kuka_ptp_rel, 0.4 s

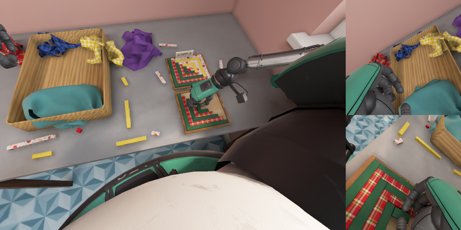R joints 60 88 -98 117 111 -32 -71, 299 -277 12, -2 -1 -100, 27 96 -1, 5, tips 18 32 107, 18 58 107, 7 45 63, -10 43 56, -22 41 51. L joints 66 50 -48 125 52 -98 57, 468 154 303, 0 0 -100, -100 -1 0, 9, tips 18 -30 107, 18 -64 108, 6 -43 74, -10 -40 66, -22 -39 59. Torso joints 295. Base. Head -27 61. Camera 89 -31 548, 37 -23 -90, -46 -89 3

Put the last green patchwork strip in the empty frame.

R: PTP_REL {A1 0.00, A2 0.18, A3 0.06, A4 -0.04, A5 0.32, A6 -0.12, A7 -0.37}
R: GRIP(9.3)
R: SET_thumb({thumb_x 0.0, thumb_y -5.6, thumb_z 0.7})
R: SET_index({index_x -0.8, index_y 4.9, index_z 0.1})
L: PTP_REL {A1 0.04, A2 -0.06, A3 -0.03, A4 0.04, A5 -0.02, A6 -0.08, A7 0.05}
L: GRIP(9.1)
